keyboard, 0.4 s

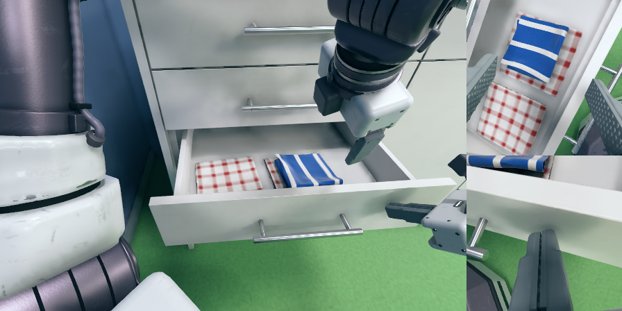R 290 363 255, -38 68 63, 84 -3 54, 0. L 169 209 297, 23 87 43, 25 37 -89, 90. Head 40 41. Camera 415, 0 66 75, 100 0 0

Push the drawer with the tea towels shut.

R> a4 r2 w70 i8 e9 j3
